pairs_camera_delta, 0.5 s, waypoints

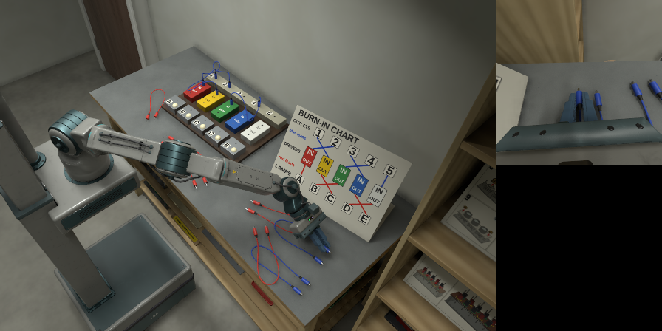R 241 257 1270, 56 82 11, -70 54 -46, 11. Base. Camera 1164, -1 -66 -75

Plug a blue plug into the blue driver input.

position x=-60 y=-81 z=-84 rotation rx=+14.8 ry=+1.4 rz=+18.3 grip=-11 | base forward=+0 left=+0 turn_left=+0.0
